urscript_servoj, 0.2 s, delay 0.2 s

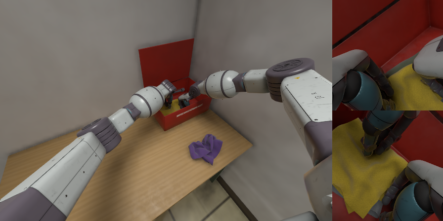R joints 92 40 -121 69 93 -28 5, 798 -316 831, -13 -13 -98, 88 44 -17, 16, tips 22 40 153, 30 75 154, 6 76 155. L joints 68 -2 -70 53 29 -66 62, 826 -191 870, -9 -10 -99, -99 -7 10, 9, tips 22 -43 154, 30 -72 155, 6 -72 155. Torso joints 563. Base. Head -12 45. Camera 114 -17 1546, 69 -15 -71, -21 -98 0
servoj([1.6051, 0.6976, -2.1179, 1.2026, 1.6149, -0.4945, 0.0857]) # right
rq_move(221) # right
set_thumb([0.022, 0.040, 0.153]) # right
set_index([0.030, 0.075, 0.154]) # right
set_middle([0.006, 0.076, 0.155]) # right
servoj([1.1814, -0.0305, -1.2169, 0.9245, 0.5066, -1.1478, 1.0877]) # left
rq_move(236) # left
set_thumb([0.022, -0.043, 0.154]) # left
set_index([0.030, -0.072, 0.155]) # left
set_middle([0.006, -0.072, 0.155]) # left
set_torso([0.563])
set_base([0.000, 0.000, 0.0000])
set_head([-0.2114, 0.7861])

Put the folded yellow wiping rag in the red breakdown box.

servoj([1.6060, 0.6972, -2.1185, 1.2027, 1.6124, -0.4940, 0.0879]) # right
set_index([0.030, 0.076, 0.154]) # right
set_middle([0.006, 0.077, 0.154]) # right
servoj([1.1892, -0.0294, -1.2362, 0.9186, 0.5198, -1.1377, 1.0963]) # left
set_thumb([0.022, -0.042, 0.154]) # left
set_base([0.000, 0.000, 0.0001])
